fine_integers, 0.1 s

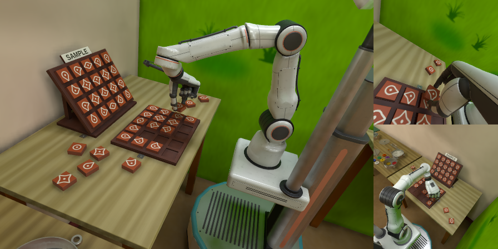R 488 1 84, -4 -5 -100, -25 -96 6, 26, tips 21 33 177, 21 98 178, 10 64 89, -14 60 80, -31 59 72. Base. Camera 229 924 602, 19 -82 -55, -94 -31 14
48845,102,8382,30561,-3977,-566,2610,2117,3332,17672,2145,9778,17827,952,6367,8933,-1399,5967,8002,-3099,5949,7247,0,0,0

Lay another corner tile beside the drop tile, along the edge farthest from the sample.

45288,4708,7684,30718,-1767,-867,1111,2205,4762,17386,2276,8497,17555,953,6320,8957,-1503,6150,7913,-3047,5946,7219,-2,-3,-1
